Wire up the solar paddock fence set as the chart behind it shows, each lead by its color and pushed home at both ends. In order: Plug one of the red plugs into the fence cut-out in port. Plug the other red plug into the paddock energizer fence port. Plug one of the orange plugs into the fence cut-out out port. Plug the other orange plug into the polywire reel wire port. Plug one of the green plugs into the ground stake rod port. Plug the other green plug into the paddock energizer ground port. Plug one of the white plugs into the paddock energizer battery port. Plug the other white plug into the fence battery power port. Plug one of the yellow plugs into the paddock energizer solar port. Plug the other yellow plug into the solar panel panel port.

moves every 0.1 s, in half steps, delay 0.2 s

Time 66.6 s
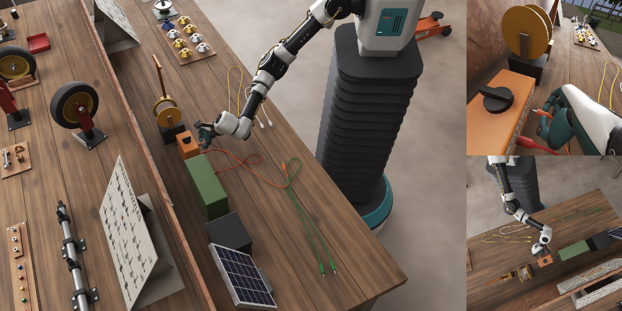C551 R452818530466592480468509594002t518535606i519557608m507545564r490543557l478542552e529755575

R493496495
Ri500495498
Rt502505498i501494497m500500499l500500499
Rt501506498i501493497r500500499
Rt501507497i501492496
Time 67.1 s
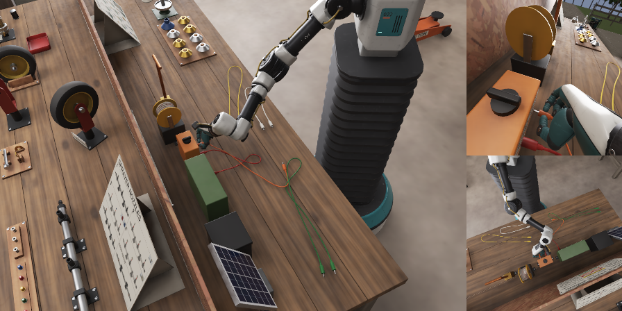C551 R450818529466592480468509594002t518535606i518558608m507545564r490543557l478542552e530754572

Rt501508496
Rt501509496
R507496503
R517496507i502492495
R520496508t501507496i502493496
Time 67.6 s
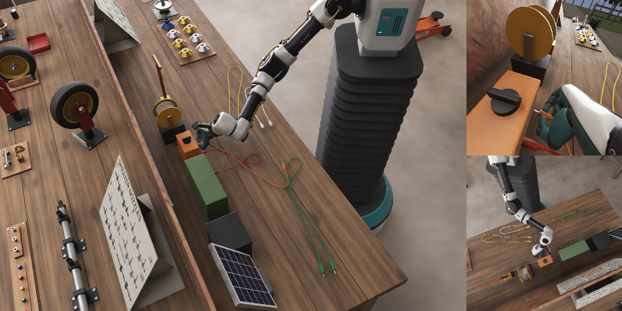C551 R451818529466592480468509594002t518535606i518557608m507545563r490543556l478542551e529754573

R515496506t501504497i501495497
Rt500503498i500496498
Rl501500501
Rm500500501r500500501
hold
